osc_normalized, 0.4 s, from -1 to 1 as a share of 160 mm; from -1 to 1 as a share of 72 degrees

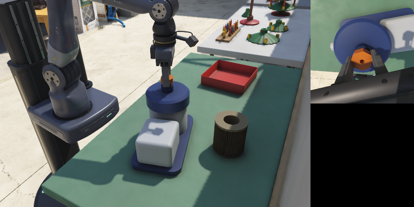R 462 121 210, 0 0 -100, 49 -87 0, 38. Camera 903 -472 605, -54 64 -55, 79 61 -6

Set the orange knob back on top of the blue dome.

[0.005, -0.002, 0.000, 0.001, 0.001, -0.006, 0.12]
